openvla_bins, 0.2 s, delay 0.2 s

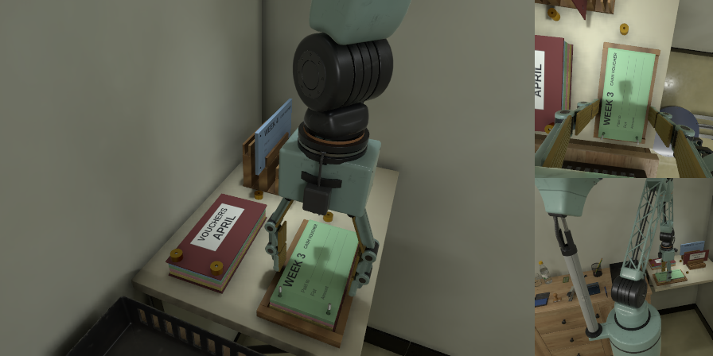R 82 155 592, -1 83 56, 92 23 -32, 117. Camera 510, 1 -82 -57

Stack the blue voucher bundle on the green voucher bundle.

122 100 130 128 128 128 112
